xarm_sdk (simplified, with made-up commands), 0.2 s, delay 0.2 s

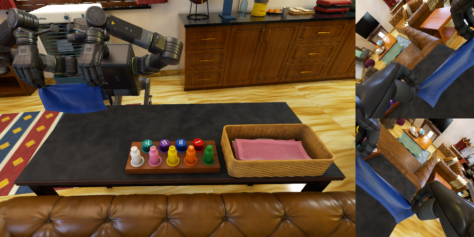R 536 -104 233, 0 0 -100, 99 17 0, 0, tips 13 47 122, 18 58 126, 3 58 126, -13 50 122, -28 52 109. L 538 95 234, 0 0 -100, -98 18 0, 0, tips 17 -45 121, 21 -61 126, 3 -56 125, -13 -51 122, -28 -53 109. Base. Camera 1177 415 572, -77 0 -64, 1 100 -2
right.set_servo_cartesian([535.6, -104.4, 232.9, 179.9, 0.2, 99.6])
right.set_gripper_position(0)
right.move_thumb(12.6, 46.8, 121.5)
right.move_index(18.0, 58.3, 126.1)
right.move_middle(2.7, 58.4, 126.3)
right.move_ring(-12.7, 50.3, 121.7)
right.move_little(-28.0, 51.6, 109.5)
left.set_servo_cartesian([537.7, 94.6, 233.5, -179.9, -0.1, -100.3])
left.set_gripper_position(0)
left.move_thumb(16.8, -45.1, 121.5)
left.move_index(20.6, -60.5, 126.1)
left.move_middle(3.4, -55.9, 125.0)
left.move_ring(-12.9, -51.2, 121.8)
left.move_little(-27.7, -52.8, 109.5)
base.move(0.0, 0.0, 0.0)

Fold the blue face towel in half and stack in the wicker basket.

right.set_servo_cartesian([535.2, -104.7, 232.7, 179.9, 0.2, 99.6])
right.move_thumb(19.2, 71.5, 107.8)
right.move_index(19.8, 36.9, 117.0)
right.move_middle(4.6, 46.8, 120.6)
right.move_ring(-12.7, 51.1, 121.7)
right.move_little(-27.9, 51.6, 109.5)
left.set_servo_cartesian([537.3, 94.4, 233.8, -179.9, 0.0, -100.3])
left.move_thumb(19.5, -70.0, 107.8)
left.move_index(19.7, -38.3, 116.9)
left.move_middle(4.3, -47.0, 120.8)
left.move_ring(-12.9, -51.1, 121.8)
left.move_little(-27.7, -53.2, 109.5)
base.move(1.0, 17.1, 0.0)
